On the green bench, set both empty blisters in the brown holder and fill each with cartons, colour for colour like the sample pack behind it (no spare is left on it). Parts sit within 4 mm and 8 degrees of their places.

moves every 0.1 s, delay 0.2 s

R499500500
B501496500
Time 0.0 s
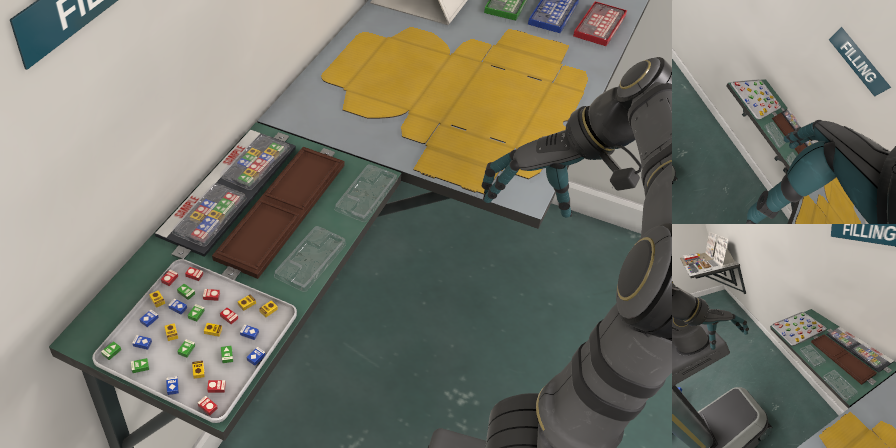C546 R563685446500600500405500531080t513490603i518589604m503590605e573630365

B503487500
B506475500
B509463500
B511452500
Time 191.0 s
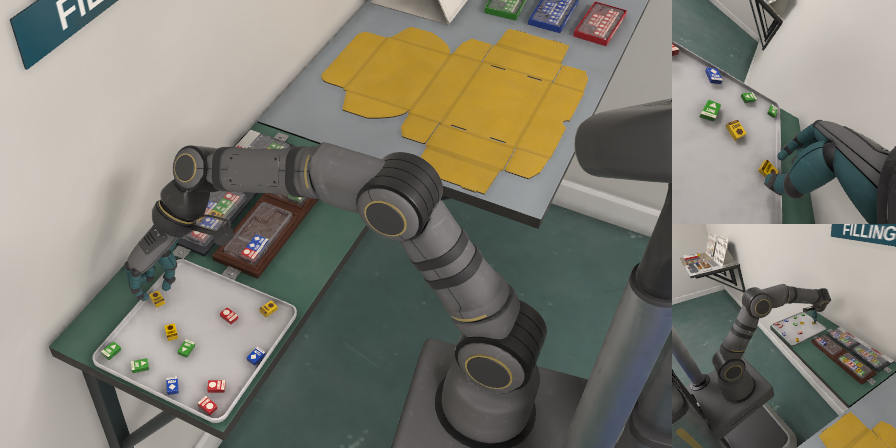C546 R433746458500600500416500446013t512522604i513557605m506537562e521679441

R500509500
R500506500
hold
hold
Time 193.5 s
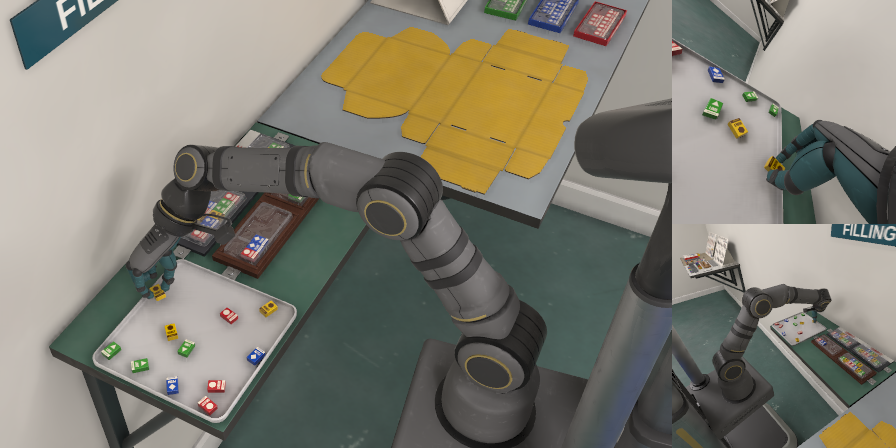C546 R435744460499600500417500444005t513527604i513551606m506537556e523678442

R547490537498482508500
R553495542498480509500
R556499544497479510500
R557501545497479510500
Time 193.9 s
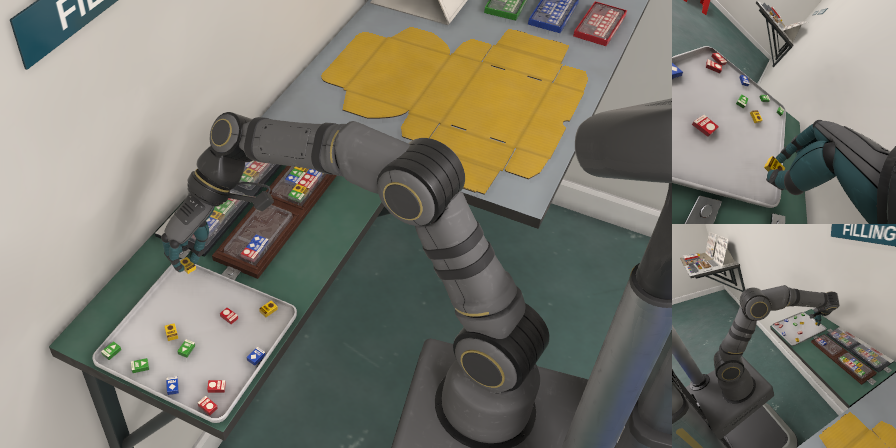C546 R450740472490599498430491429005t513527604i513551606m506537556e530676447

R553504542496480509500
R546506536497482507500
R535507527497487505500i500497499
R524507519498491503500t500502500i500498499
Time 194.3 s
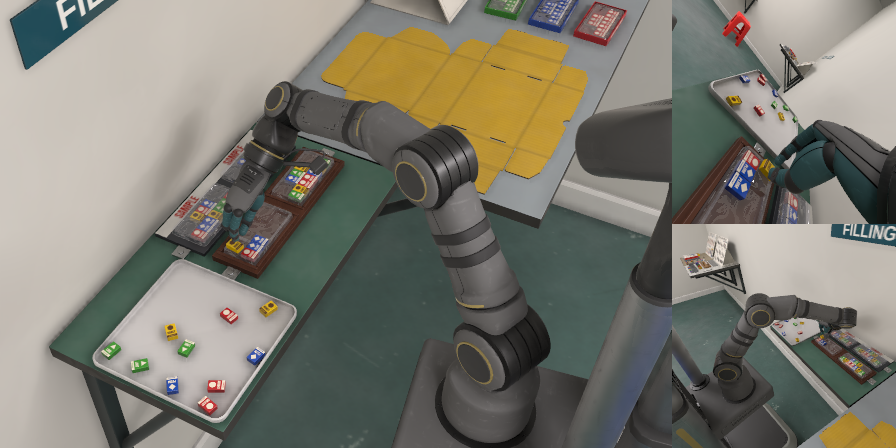C546 R468741486480597490450481415000t513531603i514546605m506537556e534678456

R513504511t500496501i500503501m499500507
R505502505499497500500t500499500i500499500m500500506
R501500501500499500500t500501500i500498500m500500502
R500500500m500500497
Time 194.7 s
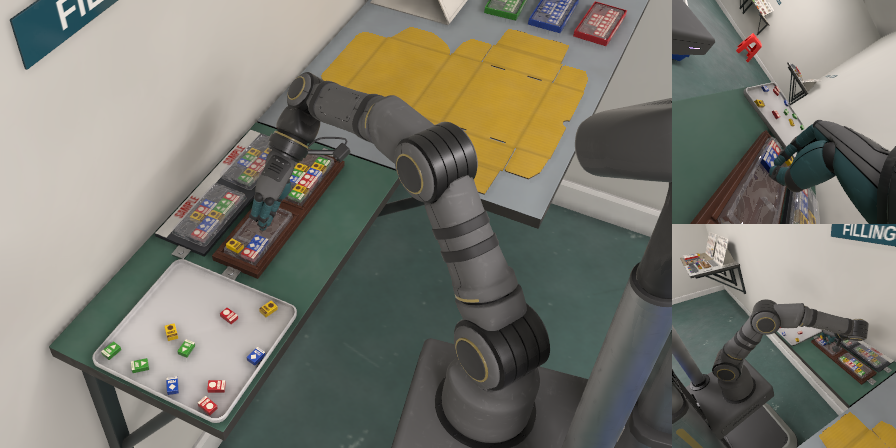C546 R474743491478597487458478412000t513530604i514547605m505537561e534681460

Rt500497501i500503501m500499500
Ri499506501m500500503
R497497498501501499500t500491501i499511501m500499503
R493494495502502497500t500492500i499510500m500500502
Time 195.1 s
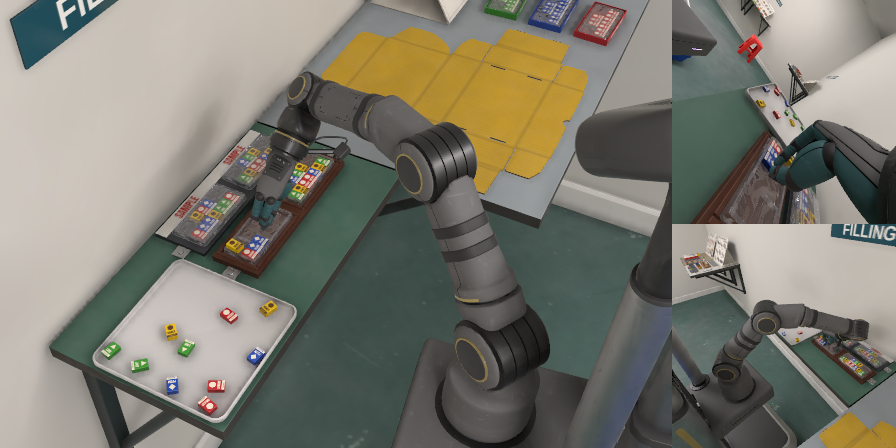C546 R474743491478597487458478412000t513530604i514547605m505536561e534681460

R486491490504504493500t500494500
R480491485505506490500
R476494482506507488500
R474499482506508487500
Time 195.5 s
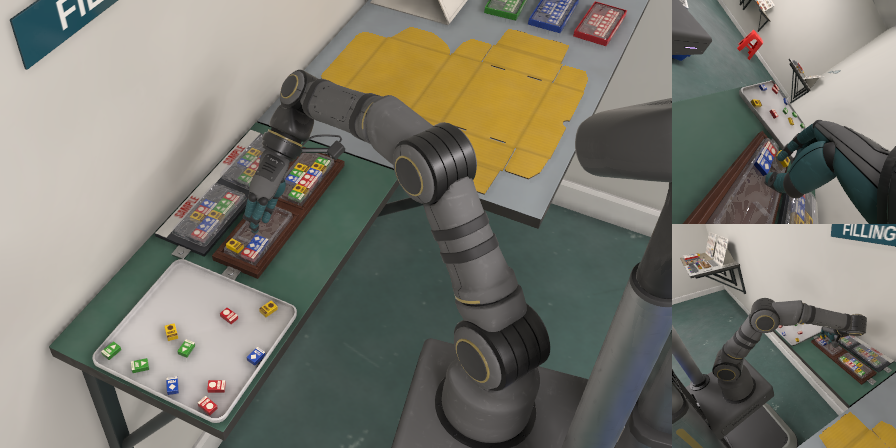C546 R470740488484598491453485413011t513522604i513557605m505536562e533679457

R478502485505507489500
R483503489504505491500
R490502493503503495500
hold
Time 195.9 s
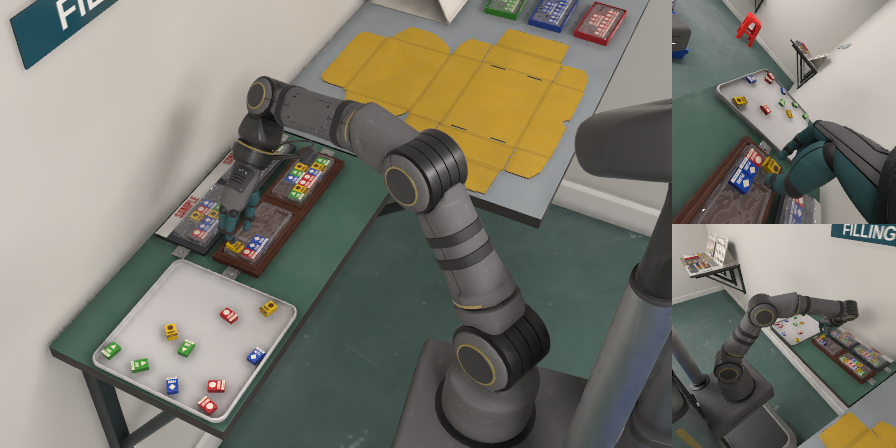C546 R463741483498600499445498417012t513522604i513557605m505536562e529679453

hold
hold
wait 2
R500505500
R500509501499500499500
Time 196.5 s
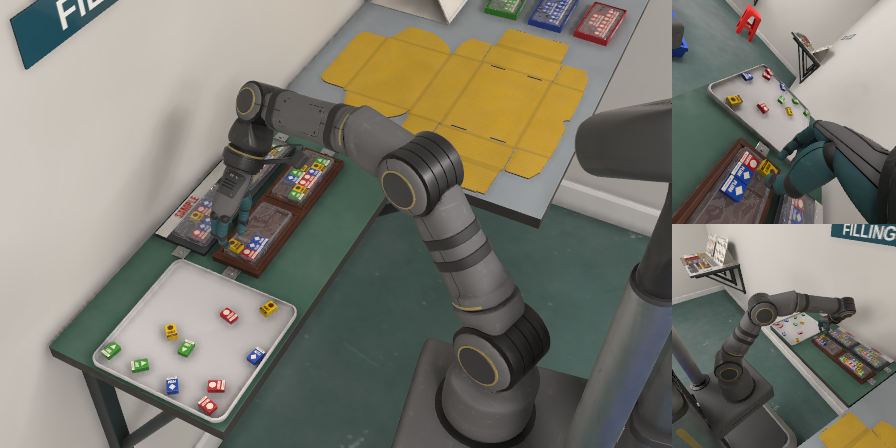C546 R462741482500600500444500417012t513522604i513557605m505536562e529679452

R500511501
R500509501
R500506500
hold
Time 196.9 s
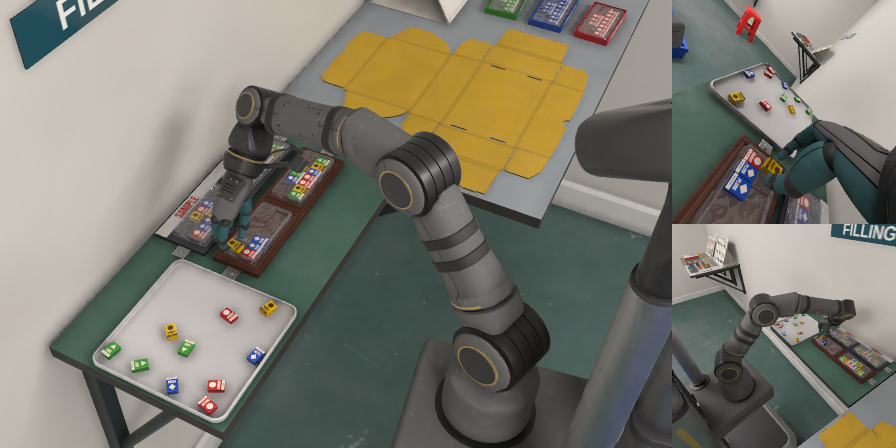C546 R462744482500600499444500417012t513522604i513557605m505536562e528680453

hold
Rt500503500i500498500
Rt500505500i500496500
hold
Rt500504500i500496500
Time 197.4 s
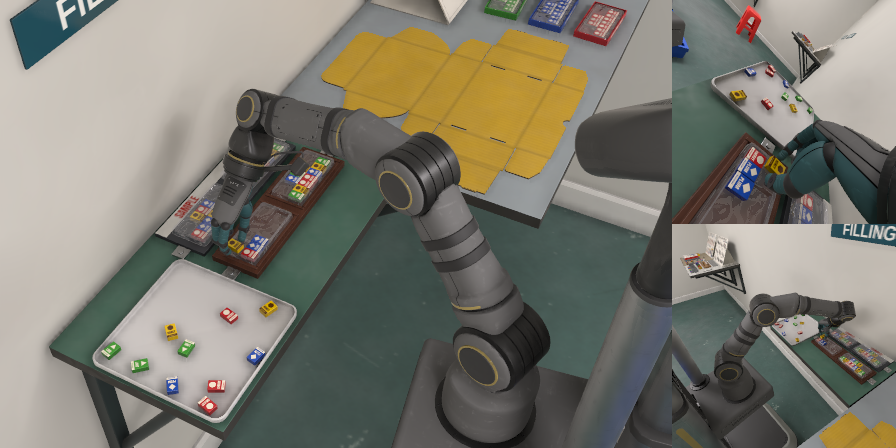C546 R462745482500600500444500417011t513523604i513556605m505536562e528680453

Rt500504500i500496500
Rt500504500
Rt500503499m500500499
R500500500t500504498i501496498m500500498
Rm500500497
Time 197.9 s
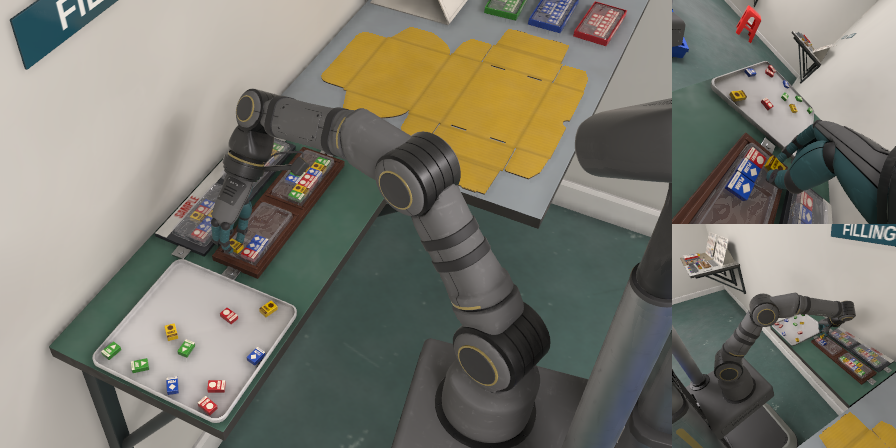C546 R462745482500600500444500417005t513527605i513553606m505536562e528680453

Rt500506499i501494499m500500497
Rm500500497
Rm500500497
Ri501494498
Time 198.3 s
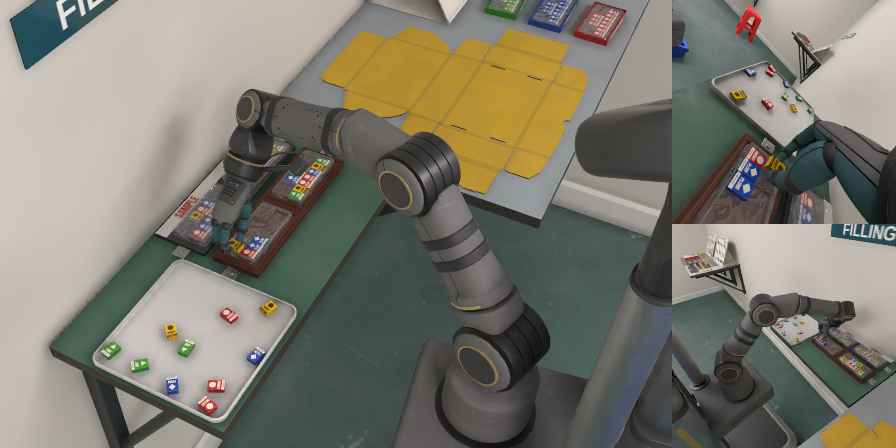C546 R462745482500600499444500417004t513527604i513552606m506536559e528680453

hold
R500499500
R500493500
R501487501t501506498m500501499
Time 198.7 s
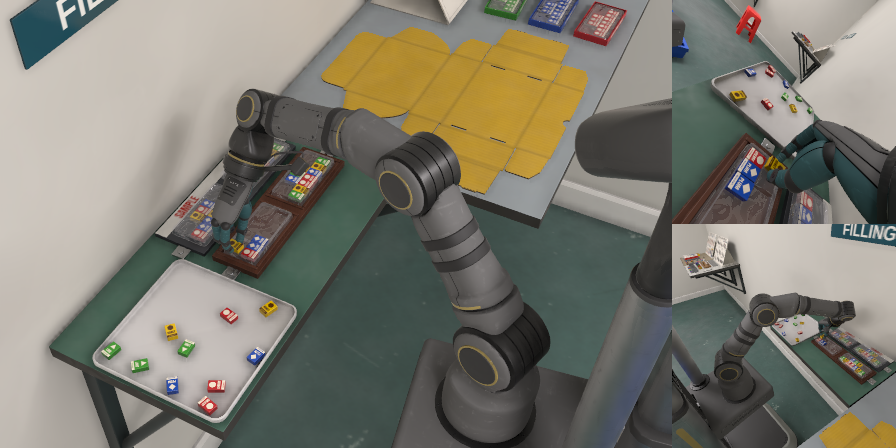C546 R462745482500600499444500417004t513527605i513552605m506536557e528680453

R504487503499498502500
R508492507498497505500
R516498511496495509500
R522501516495494512500
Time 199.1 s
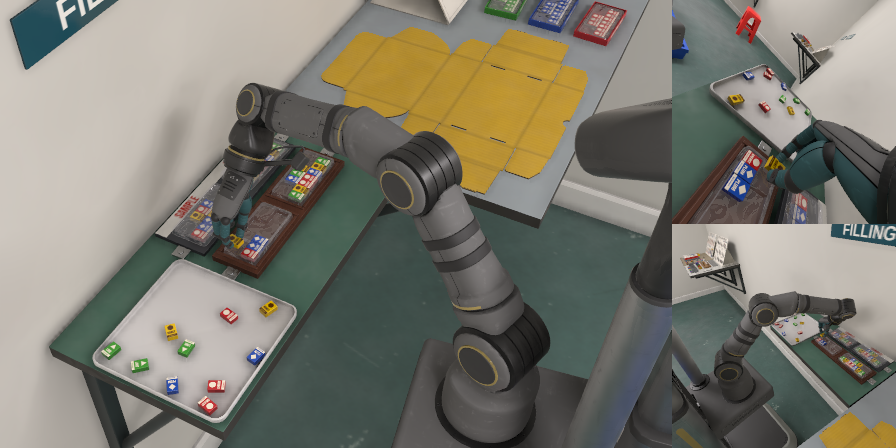C546 R463741483499600499445499417005t513527604i513552605m506537556e529679453

R525503518494493513500
R524504518493493512500
R520505514494494510500
R515505511496496507500
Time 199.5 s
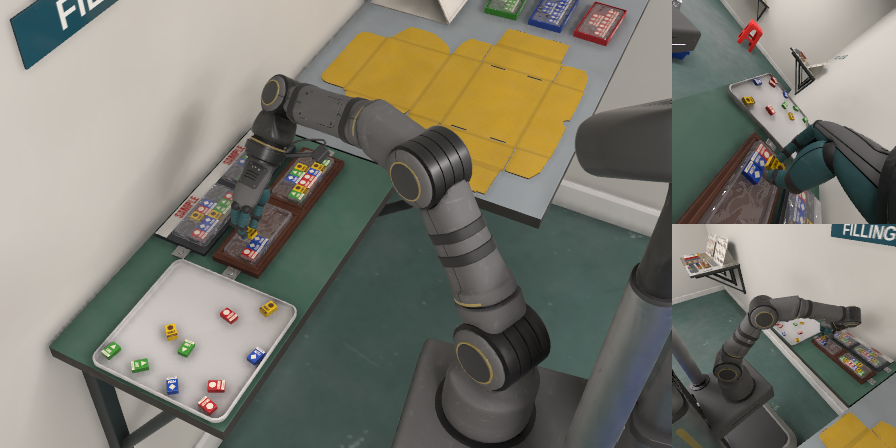C546 R469742488486599492452486413005t513527604i513552605m506537556e533680457

R508503506497498504500
R503501503499499502500
hold
hold
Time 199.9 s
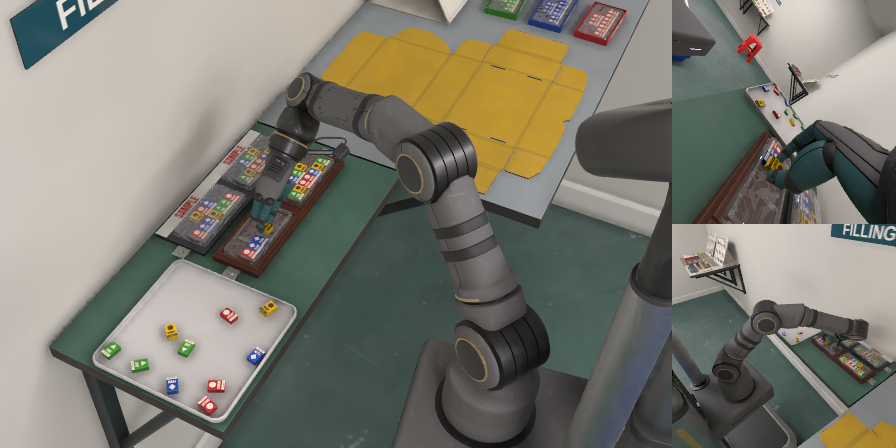C546 R474743491478597486458478412005t513527604i513552605m506537556e535681460

hold
R500502500499501500500
R500504500498501500500
R500506500
R500505500
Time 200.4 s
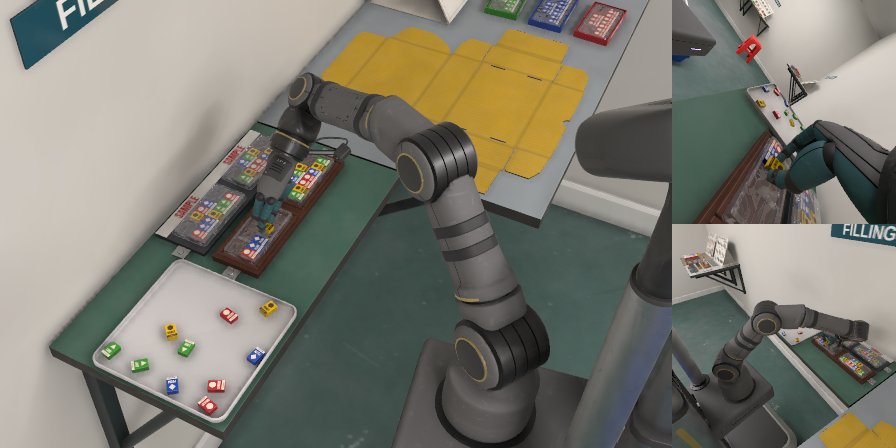C546 R474744491478596485457477413005t513527604i513552605m506537556e535681461

R501503500
R501502499
R501502499499500499500
R499503500498500497500
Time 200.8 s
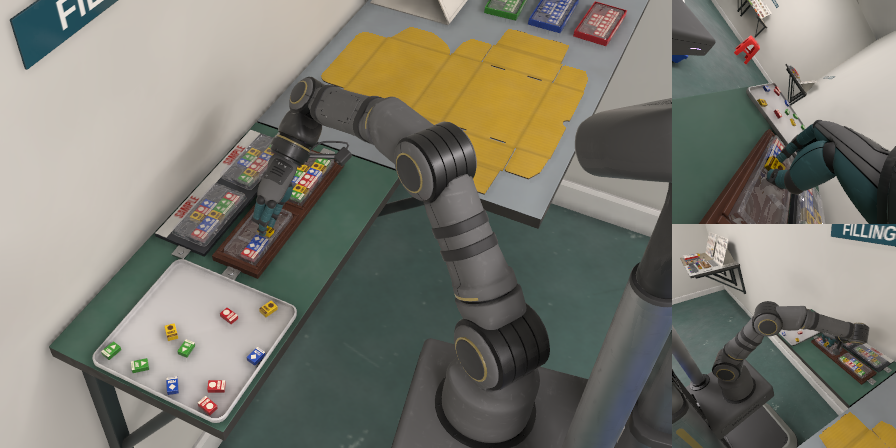C546 R474745491478596485457476413005t513527604i513552605m506537556e534682461

R498503499
Rt501505499i500496499
R499500498t500502500i500499500
Rt500499500i500501500
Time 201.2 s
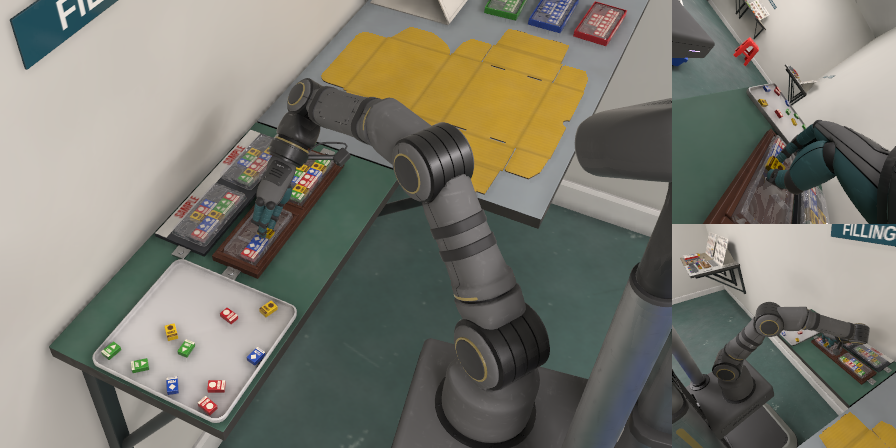C546 R474746491480596483457476413005t513527604i513551605m506537556e534683462

R499500499t500499500i500501500
Rt500498500i500502500
Rt500498500i500503500
Rt500497500i500504500
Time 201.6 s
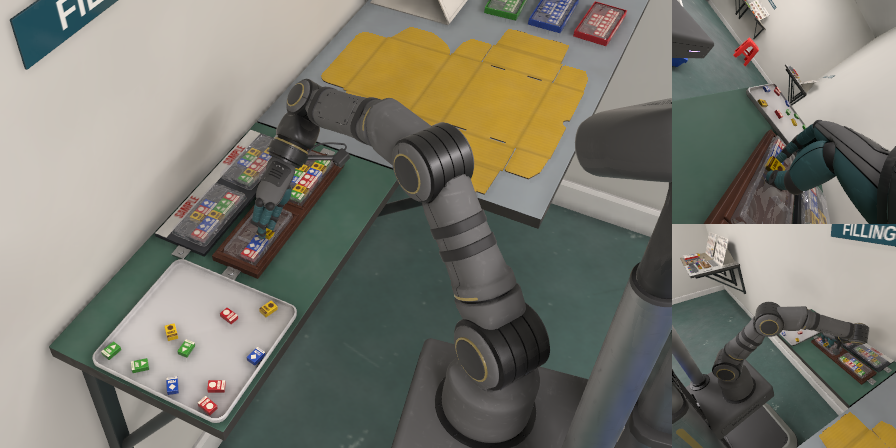C546 R474746490480596483457476413008t513525605i513553605m506537556e534683461

Rm500500501
Rm500499503
hold
Rm500499503
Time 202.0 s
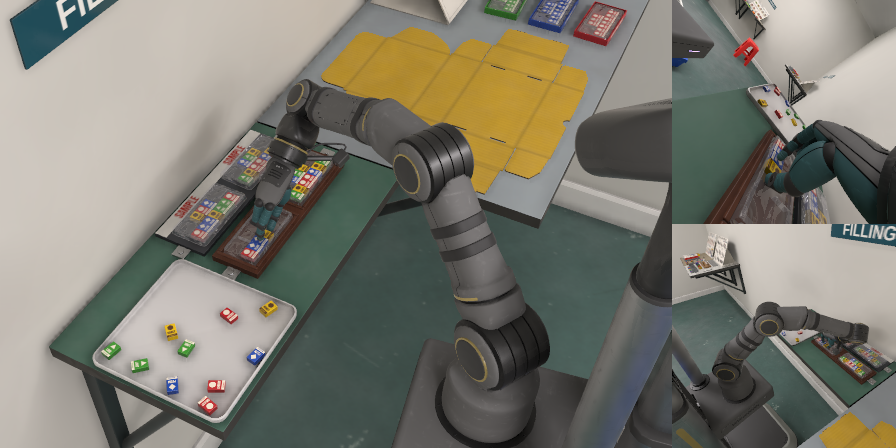C546 R474746490480596483457476413012t513522605i513557605m506537557e534683461

Rm500499503
Rm500500502
Rm500500502
hold
Rm500501501
R500499500
R500494500
R499488499500501500500
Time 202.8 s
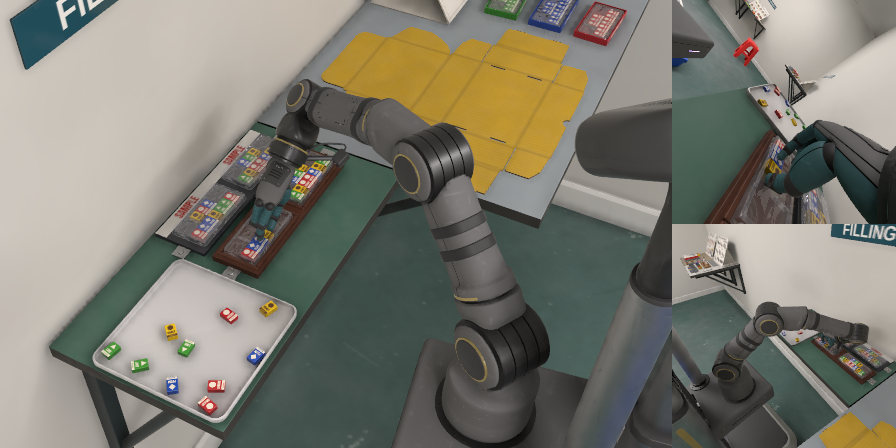C546 R474746490480596483457476413012t513522605i513557605m506536562e534683461

R497487494500505499500
R494490488501510498500
R488493477502518497500
R483494467503525496500
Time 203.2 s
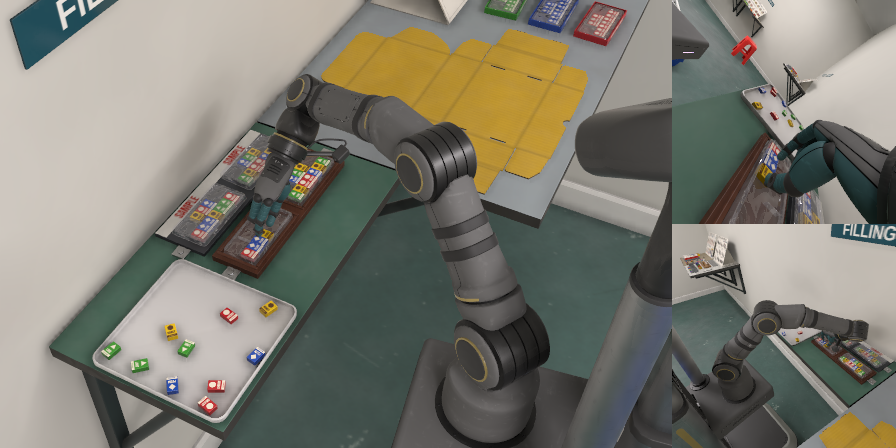C546 R473742489480597484452476416012t513522605i513557605m506537562e535680459

R479495457503532495500
R477497452502537494500
R476499449501540494500
R475499449501541493500
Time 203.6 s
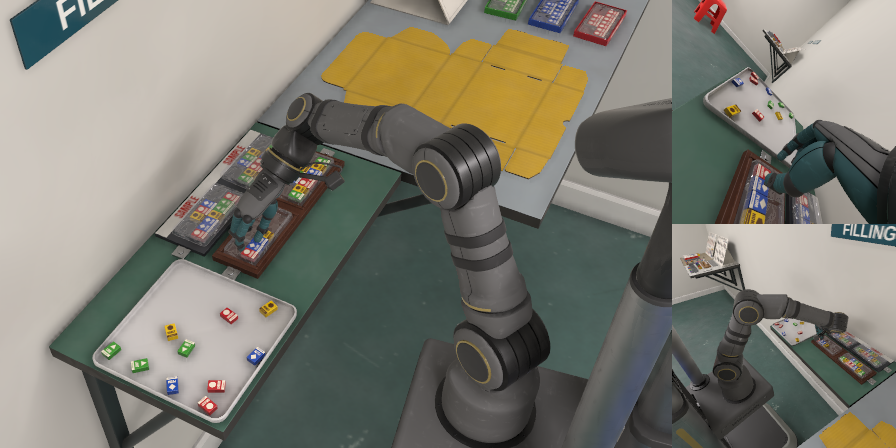C546 R466741475482598494424483437012t513522605i513557605m506537562e541670443

R475500449500540492500
R475500451500540493500
R478501457499535495500
R480501463499530496500
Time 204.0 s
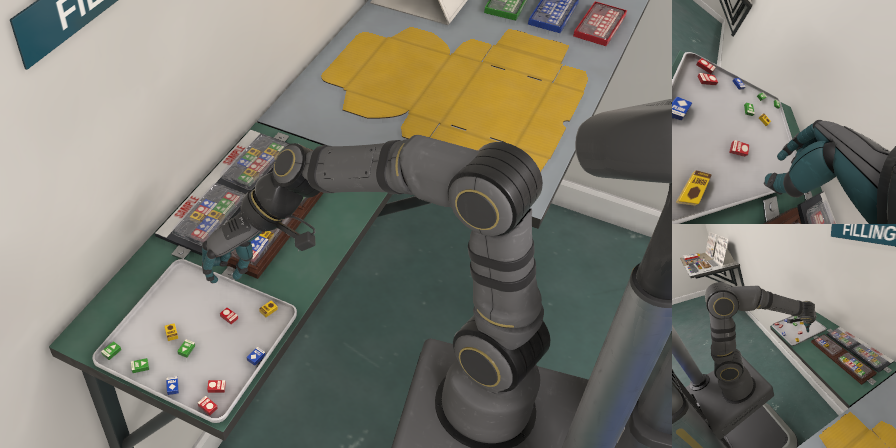C546 R458741457492600502402492481012t513522605i513557605m506537562e549665429

R482502467498526497500
R482504469498525497500
R483507469497525497500
R484509472498524498500
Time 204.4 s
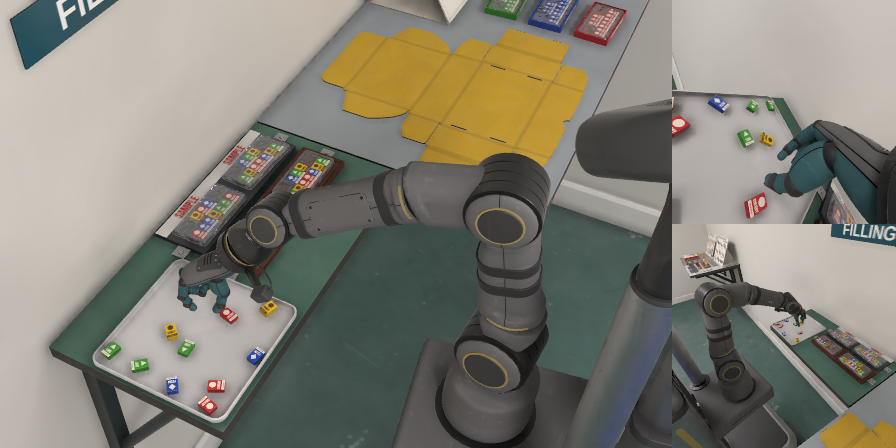C546 R453742445498600502401497515012t513522605i513557605m506537562e550665425

R487509478498520499500
R491507486499514500500
R495504493500508500500
hold
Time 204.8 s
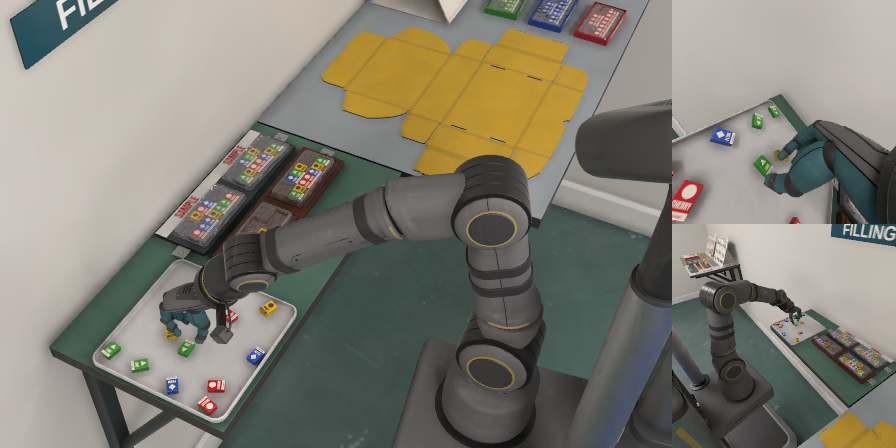C546 R448745436500600500408500538012t513522605i513557605m506537562e545666426

R500500501500501500500
hold
R500500501
R500502501
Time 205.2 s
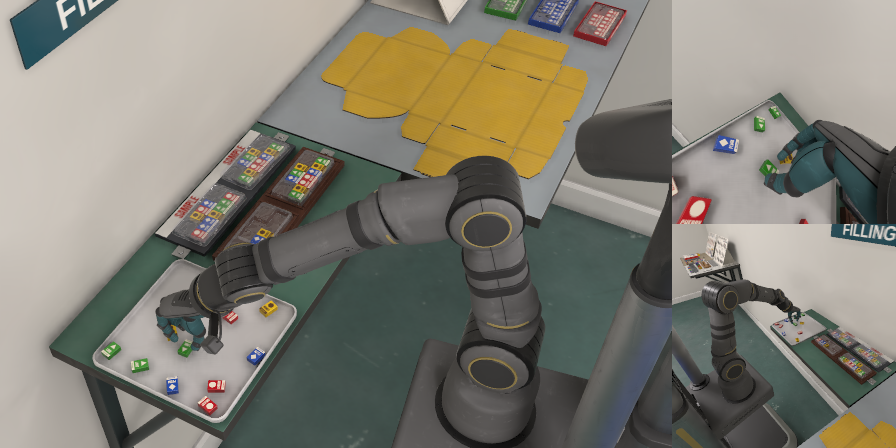C546 R448746435500600500409500541012t513522605i513557605m506537562e544666426

R499506502499500500500
R500509502
R500509502
R500508501
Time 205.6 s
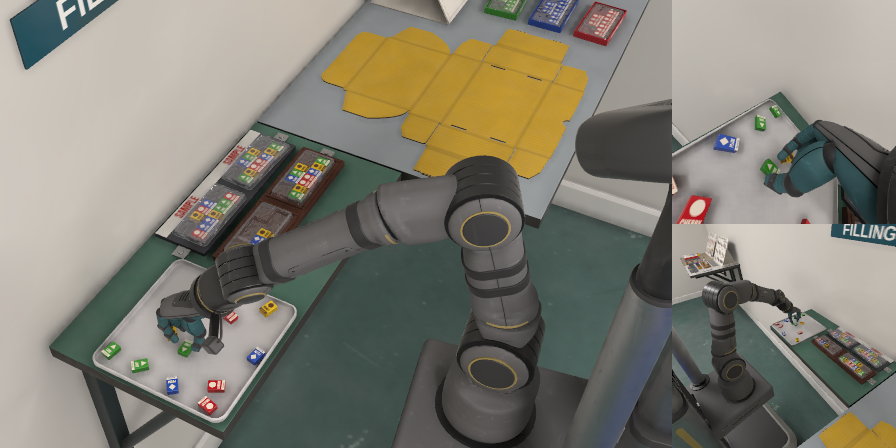C546 R448747435500600500409500541012t513522605i513557605m506537562e543666426

hold
hold
hold
Rt500506500i500495500
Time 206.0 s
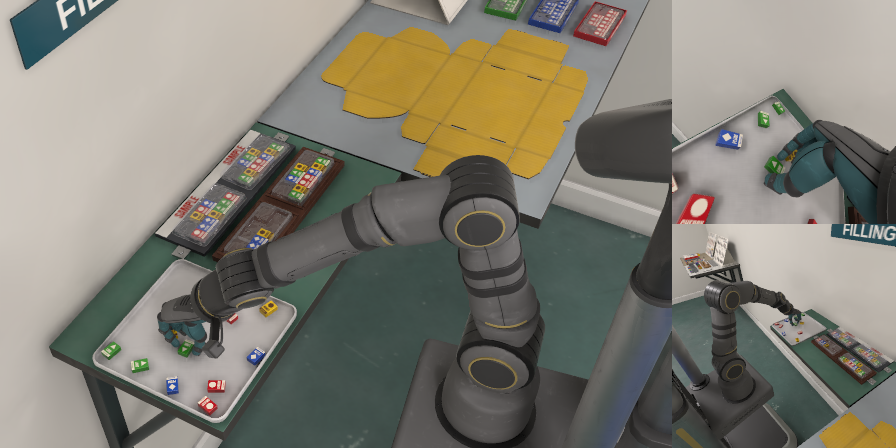C546 R448749435500600499409500541012t513522605i513557605m506537562e542666426

hold
Rt500506500i500495500
Rt500504500i500495500
Rt500504499i500496499
Rt501506498i501495498m500500497
